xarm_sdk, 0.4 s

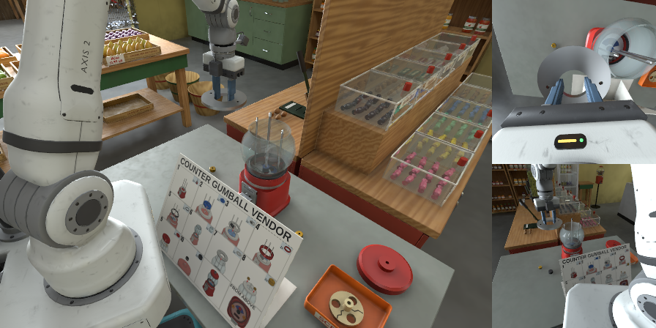R 449 343 378, -1 0 -100, 53 -85 -1, 40. Base. Camera 191 -361 722, 34 70 -63, 91 -42 2
arm.set_servo_cartesian([449.0, 343.4, 377.9, -179.5, 0.2, 32.2])
arm.set_gripper_position(311)
base.move(0.0, 0.0, 0.0)

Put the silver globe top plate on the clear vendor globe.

arm.set_servo_cartesian([513.2, 275.1, 398.9, -179.7, -0.2, 24.0])
arm.set_gripper_position(383)
base.move(0.1, 0.0, 0.0)
